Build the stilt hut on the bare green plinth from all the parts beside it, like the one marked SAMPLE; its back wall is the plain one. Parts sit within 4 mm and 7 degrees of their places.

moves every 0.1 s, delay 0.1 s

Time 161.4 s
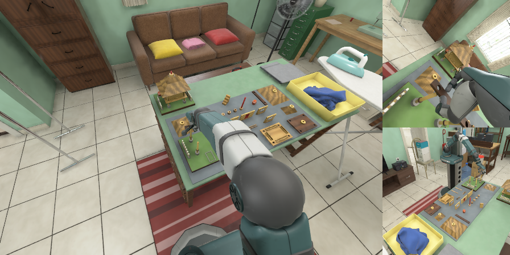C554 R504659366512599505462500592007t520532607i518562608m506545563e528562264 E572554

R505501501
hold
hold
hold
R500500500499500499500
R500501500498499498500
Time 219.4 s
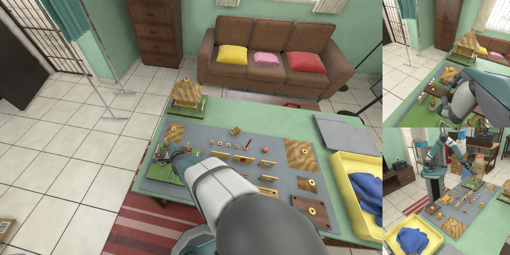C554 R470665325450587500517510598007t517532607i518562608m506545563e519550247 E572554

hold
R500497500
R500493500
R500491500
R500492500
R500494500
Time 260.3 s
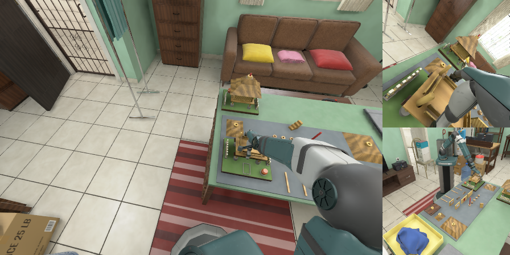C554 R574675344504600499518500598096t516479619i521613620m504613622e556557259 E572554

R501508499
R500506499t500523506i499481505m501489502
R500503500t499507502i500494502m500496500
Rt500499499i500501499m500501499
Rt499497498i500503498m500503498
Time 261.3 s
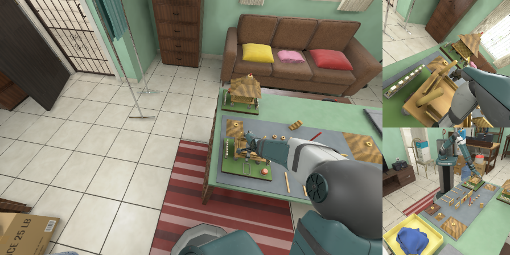C554 R574679344504600500518500598096t515471614i521622614m504622616e557560261 E572554

R500496500
R500490500
R502482500
R505478502500501500500
R515481506500503500500
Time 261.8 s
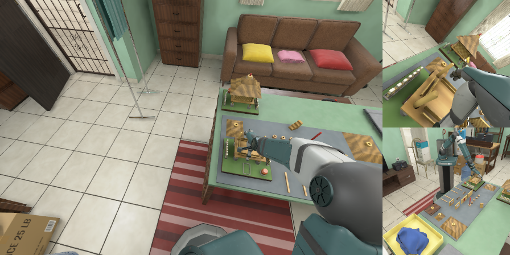C554 R574675344504600500518500598096t515471613i521622614m504623615e556557259 E572554

R527486512500504500500
R539491517500506500500
R547493520500507500500
R551497521500507500500
R551501522500507500500
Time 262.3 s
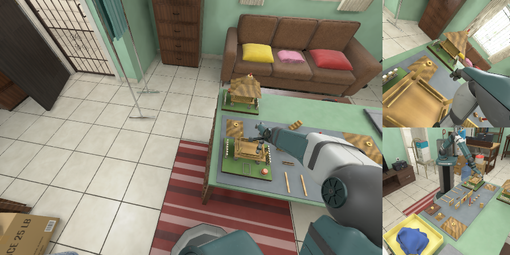C554 R589667351504600499526500596096t515471613i521622614m504623615e562559259 E572554

R551509522501507500500
R550515521501506499500
R545519518501505499500
R538519515501504499500
R527515510501503500500
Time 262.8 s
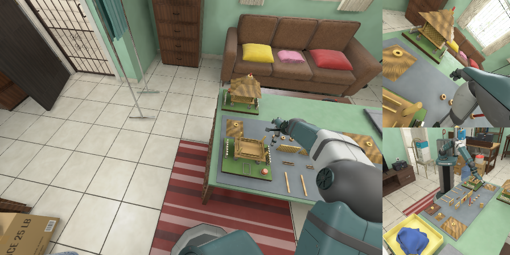C554 R613672362504600498537500593096t515471613i521622614m504623615e573573267 E572554

R517510506
R508505502
R503502500
R501501500500500500500
hold
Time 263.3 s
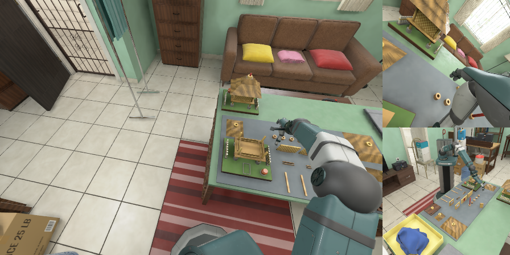C554 R621676365504600498540500592096t515471613i521622614m504623615e577581269 E572554

hold
hold
Rt500502502i500498502m500499501
Rt500506505i500493506m500495504
Rt500511507i500488508m500489507
Rt502513507i500487507m500488507
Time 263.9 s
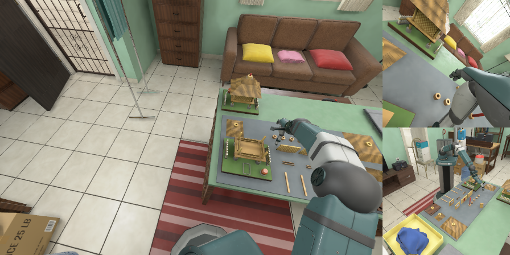C554 R621676365504600498540500592096t515473615i521620616m504621617e577581270 E572554

Rt500511505i500490505m500488506
Rt501507503
Rt499503501
Rm500499501
R499501500 B501500499
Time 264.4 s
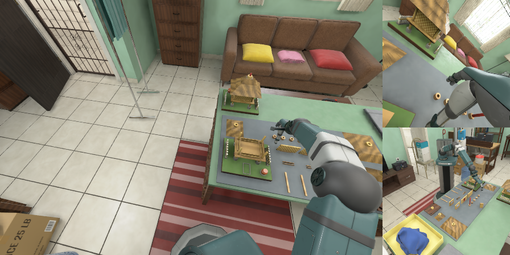C554 R621676365504600498540500592096t516488623i521606624m504606625e577581270 E572554

B509500495
B524500488
B540500485
B551500486
B553500484
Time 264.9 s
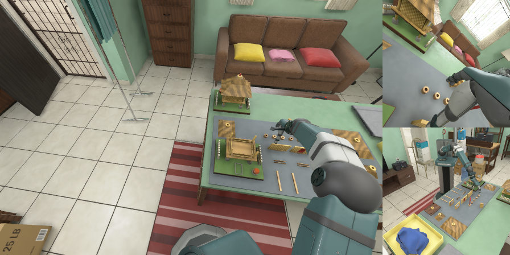C554 R621676365504600498540500592096t515487623i521606624m504606625e577581270 E572554

B549500485
B537501489
B521501496
hold
hold
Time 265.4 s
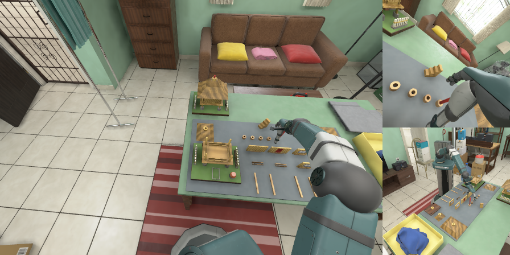C555 R620677365503600498540500592096t515487623i521606624m504606625e575581269 E571554

hold
hold
R501501500
hold
hold
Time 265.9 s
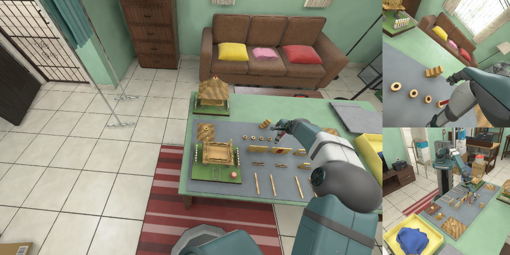C554 R621676365504600498540500592096t515487623i521606624m504606625e577581270 E572554

hold
hold
hold
R500501501500498499500t500513502i500494501m500493500 B500500500
R499501504500496497500t500518502i500488501m500488500
R498500508501493495500t500516501i500486501m500489500
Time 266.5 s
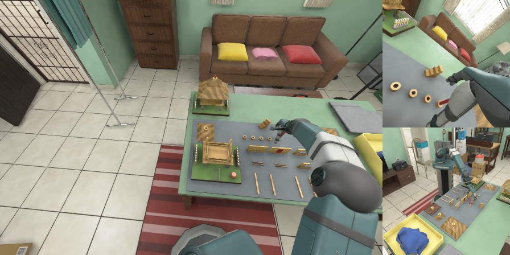C554 R621676365504600498539500592096t515490623i521604625m504605626e577581270 E572554

R498500511501490492500t500511500i500488500m500488500
R498500514501487490500t500511500i500489500m500488500
R498500516501486488500t500506500i500489500m500488500
R497500516501485487500t500505500i500495500m500489500
R497500516501485487500t500503500i500495500m500495500
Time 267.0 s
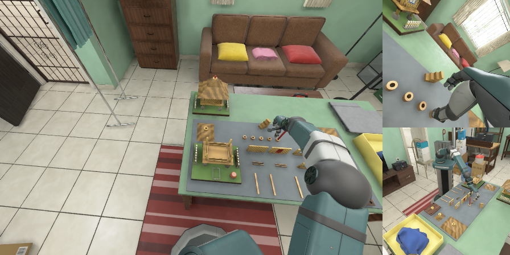C554 R621675372519598501521494598057t515512625i521583626m505585626e575584272 E572554

R497499517501486487500m500496500
R497500517501486487500t500501500i500498500
R497501516501486486500t500510499i500493499m500495499
R497501516501487486500t500503500i500497500m500498500
R497500516501487486500t499500500i500501500m500501500
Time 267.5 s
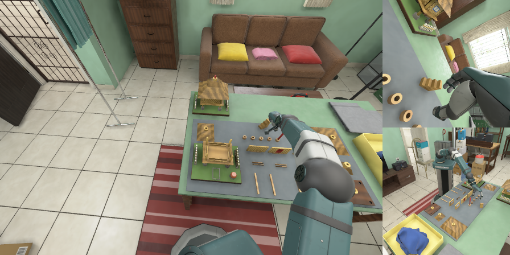C554 R620675380541591510494492599046t515516624i521577625m505577625e574588274 E572554

R497501517501487486500t500496500i500503500
R497500516501488485500
R497501516501488485500t500499500
R497501515501489486500
R498503514501490487500
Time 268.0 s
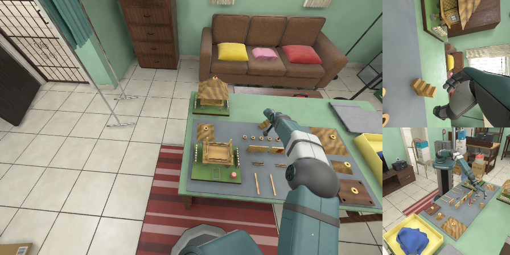C554 R620674389559578522470495595047t515516624i521578625m505578625e572594277 E572554

R499508510501493490500
R499514507501495493500
R499515504
R500514501
R500509500
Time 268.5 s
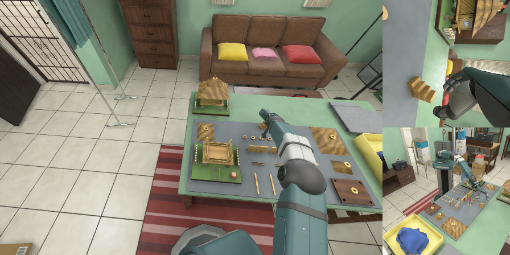C554 R619678394567567530459500591047t515516624i521578625m505578625e571601279 E572554

R500505500
hold
hold
R500496499
R498491498
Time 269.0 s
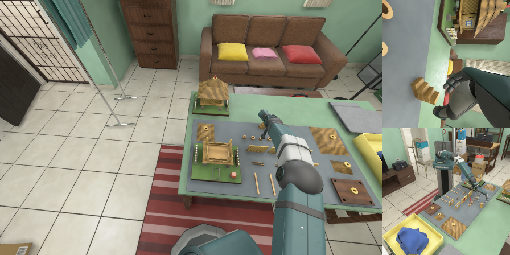C554 R619680395567567531459500591047t515516624i521578625m505578625e571603280 E572554

R492490492500499500500
R484493484
R475494475500498500500
R468496467500497500500
R463496463499496500500
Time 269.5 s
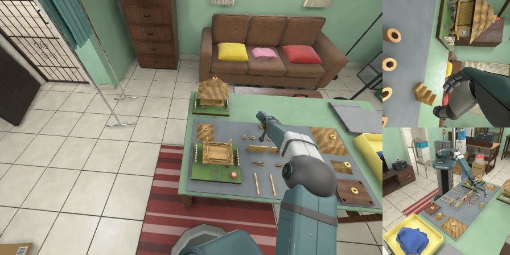C554 R611675387567567533457499590047t515516624i521578625m505578625e569591277 E572554

R462497462499496500500
R465497464499496500500
R470498468500497500500
R479499478500498501500
R487500486499499501500
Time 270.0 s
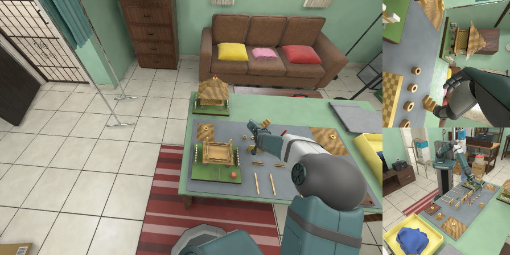C554 R593673369565567537451499587047t515516624i521578625m505578625e561572270 E572554

R494500494499499500500
R498501498
hold
hold
B500500497
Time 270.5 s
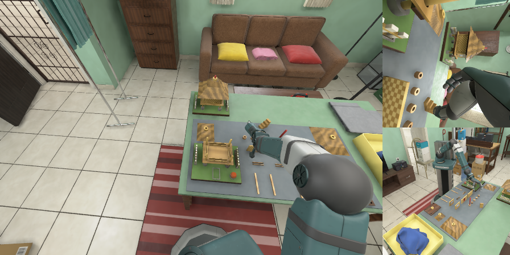C554 R591673367564567537450500587047t515516624i521578625m505578625e560569268 E572554

B499500486
B497500470
R501501499 B495500455
R501501499 B495500443
R501501499 B494500433
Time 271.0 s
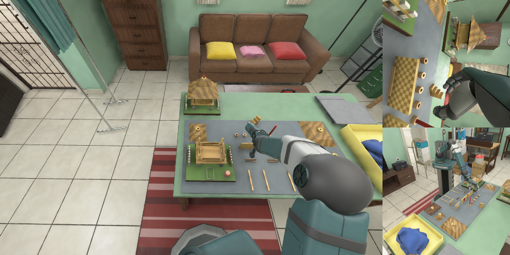C554 R591673367564567537450500587047t515516624i521578625m505578625e559569269 E572554

R502501500 B493500425
B493501423
B493500425
B493500430
B494500438
